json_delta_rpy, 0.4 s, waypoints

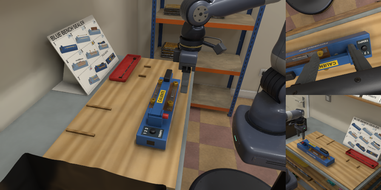R 392 142 1066, 0 0 -100, 0 100 0, 59. Base. Camera 381 759 1408, 20 -82 -54, -97 -25 2

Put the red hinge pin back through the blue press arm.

{"arm": {"position": {"x": -0.1, "y": 0.0, "z": -0.4}, "rotation": {"roll": -0.2, "pitch": 0.3, "yaw": 0.0}, "grip": 0.73}, "base": {"forward": 0.0, "left": 0.1, "turn_left": 0.0}}
